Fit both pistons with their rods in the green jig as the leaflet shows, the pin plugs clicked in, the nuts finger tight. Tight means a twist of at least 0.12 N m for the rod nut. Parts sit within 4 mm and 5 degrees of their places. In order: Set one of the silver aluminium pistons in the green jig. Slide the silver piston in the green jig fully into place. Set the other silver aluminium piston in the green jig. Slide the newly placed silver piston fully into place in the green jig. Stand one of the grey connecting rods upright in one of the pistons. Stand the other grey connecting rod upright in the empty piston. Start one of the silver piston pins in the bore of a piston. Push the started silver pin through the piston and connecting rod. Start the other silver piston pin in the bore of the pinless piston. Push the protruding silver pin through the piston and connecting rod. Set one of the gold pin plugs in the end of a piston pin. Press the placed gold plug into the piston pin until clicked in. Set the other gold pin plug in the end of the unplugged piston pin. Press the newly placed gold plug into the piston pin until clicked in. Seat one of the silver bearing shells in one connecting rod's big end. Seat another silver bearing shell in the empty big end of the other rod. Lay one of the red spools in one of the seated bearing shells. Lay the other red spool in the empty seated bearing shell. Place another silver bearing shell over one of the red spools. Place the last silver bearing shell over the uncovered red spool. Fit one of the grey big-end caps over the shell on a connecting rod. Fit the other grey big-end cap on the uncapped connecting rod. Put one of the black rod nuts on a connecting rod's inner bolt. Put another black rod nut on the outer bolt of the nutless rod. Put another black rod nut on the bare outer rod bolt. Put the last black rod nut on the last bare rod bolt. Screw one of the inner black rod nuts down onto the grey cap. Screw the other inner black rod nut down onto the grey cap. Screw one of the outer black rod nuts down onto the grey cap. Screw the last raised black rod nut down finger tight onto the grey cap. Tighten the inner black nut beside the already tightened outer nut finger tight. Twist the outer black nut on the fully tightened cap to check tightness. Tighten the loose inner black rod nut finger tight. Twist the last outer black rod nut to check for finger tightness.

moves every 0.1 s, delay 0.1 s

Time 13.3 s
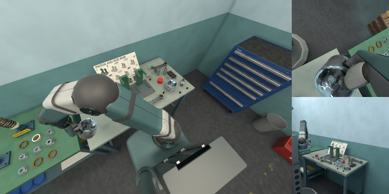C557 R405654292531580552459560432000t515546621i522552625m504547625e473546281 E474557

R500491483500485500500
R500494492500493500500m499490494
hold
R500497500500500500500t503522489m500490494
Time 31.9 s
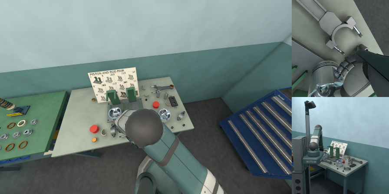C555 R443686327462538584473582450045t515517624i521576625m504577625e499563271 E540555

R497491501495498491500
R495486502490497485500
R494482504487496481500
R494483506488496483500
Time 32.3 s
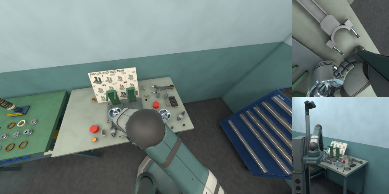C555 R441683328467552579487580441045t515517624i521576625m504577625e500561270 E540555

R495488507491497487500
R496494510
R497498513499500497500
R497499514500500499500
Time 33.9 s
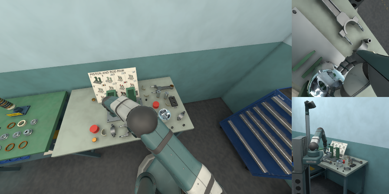C555 R436679347475565571504574433045t515517624i521576625m504577626e498573279 E540555

hold
R502498499
R502496494
R502497494i500501500m501500500
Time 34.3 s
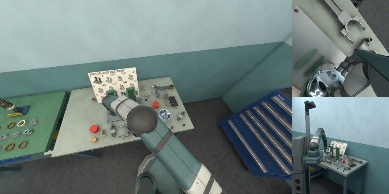C555 R436679348474565572503575434042t515517624i521575625m504573625e498572278 E540555

Rm500503500
hold
hold
R505497495499501500500m500501500
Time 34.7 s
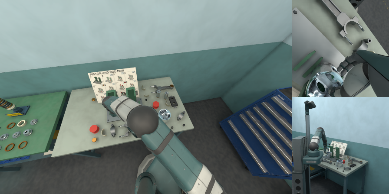C555 R436678346474565572503575434043t515517624i521576625m504575625e499571278 E540555

R513495491499503500500
R527495490498507499500
R541498492496511499500
R554499492495516498500
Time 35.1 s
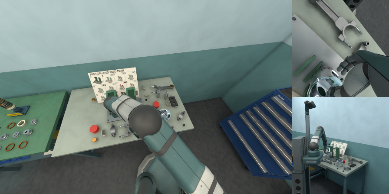C555 R444677344480566572499573432044t515517624i521576625m504576625e503565277 E540555

R561499491495519498500
R565499491494521498500
R566500492494522498500
R566500492494522498500
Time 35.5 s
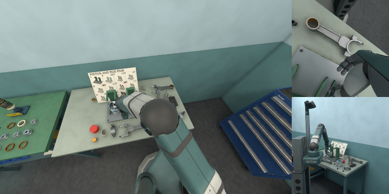C555 R470677340500572569482568429044t515517624i521576625m504576625e513556276 E540555

R567500492494523498500
R567499492494524498500
R567500493494525498500
R566500493495526498500
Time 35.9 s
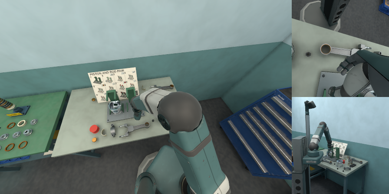C555 R497677336523576560461564434044t515517624i521576625m504576625e524550277 E540555

R565500493495527498500
R559499494495525498500
R550499495496521499500
R537500496497516499500
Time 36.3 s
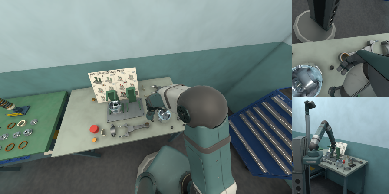C555 R523677333544579543441561447044t515517624i521576625m504576625e535547278 E540555

R524500498498511499500
R512500499
R504500500499502500500
hold
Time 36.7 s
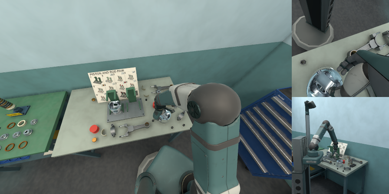C555 R532677331549580535435560454044t515517624i521576625m504576625e538547279 E540555

hold
R499508500
R499517500
R499524500
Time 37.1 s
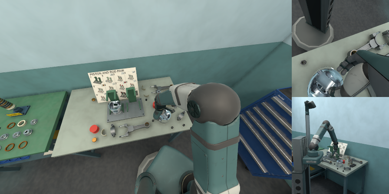C555 R532679331550580534434560454044t515517624i521576625m504576625e537549281 E540555

R499526500
R501524500500501500500
R502519501
R505511504501502500500
